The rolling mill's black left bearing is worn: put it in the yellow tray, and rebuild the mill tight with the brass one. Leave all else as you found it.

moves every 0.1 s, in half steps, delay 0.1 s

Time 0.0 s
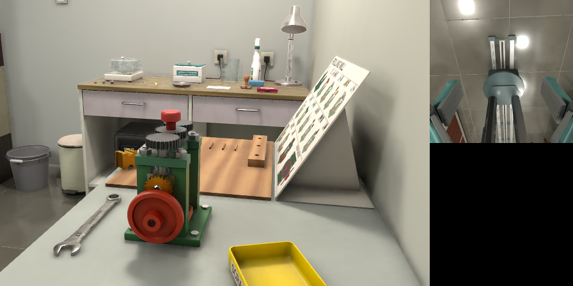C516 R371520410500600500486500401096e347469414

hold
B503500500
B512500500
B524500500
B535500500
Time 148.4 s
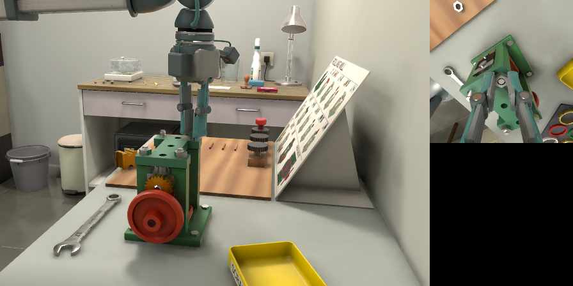C516 R486541419500600500583500445016e461486419

R500500500500360500500
R500500500500360500500
R500500500500360500500
R500500500500360500500
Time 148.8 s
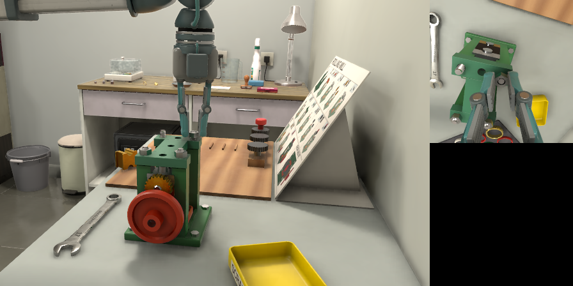C516 R486541419500600500597500525016e461486419

R500500500500364500500
R500500500500378500500
R500500500500398500510
R500500500500434500509
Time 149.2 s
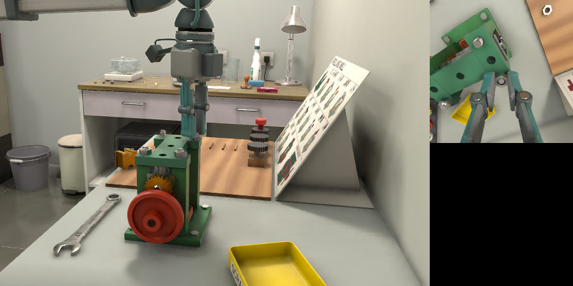C516 R486541419500600500549500587016e461486419

R500500500500466500500
hold
R500500500500504500500
R500500500500542500500
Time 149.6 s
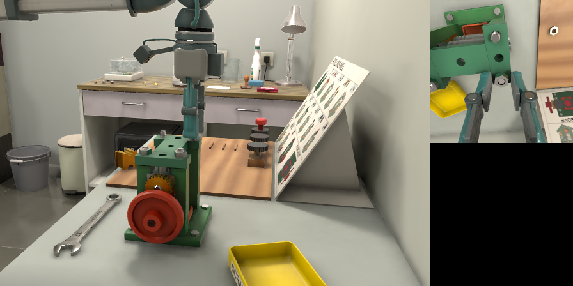C516 R486541419500600500521500598025e461486419

R500500500500584500500
R500500500500616500500
R500500500500630500500
R500500500500636500500
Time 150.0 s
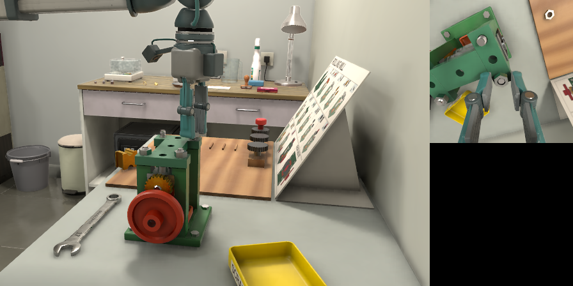C516 R486541419500600500557500582025e461486419

R500500500500640500500
R500500500500640500500
R500500500500640500500
R500500500500640500500
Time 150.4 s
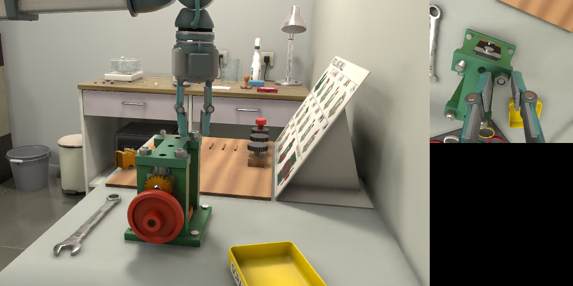C516 R486541419500600500599500514025e461486419

R500500500500640500500
R500500500500640500500
R500500500500638500500
R500500500500638500500
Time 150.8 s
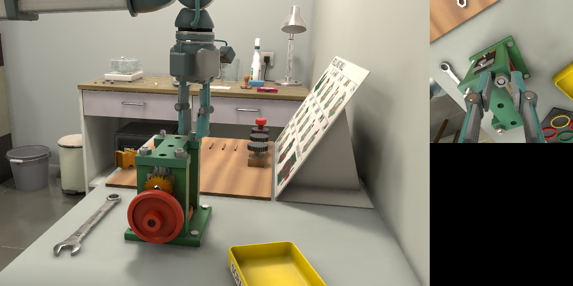C516 R486541419500600500577500436025e461486419

R500500500500640500500
R500500500500640500500
R500500500500640500500
R500500500500640500500
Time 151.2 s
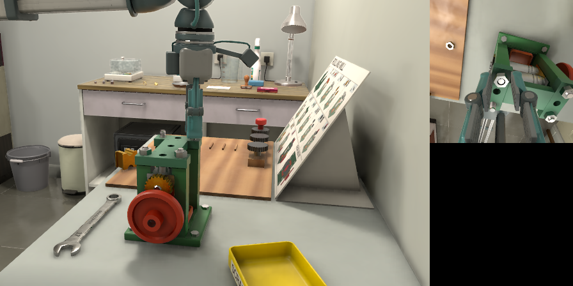C516 R486541419500600500504500400025e461486419

R500500500500640500500
R500500500500638500500
R500500500500638500500
R500500500500640500500
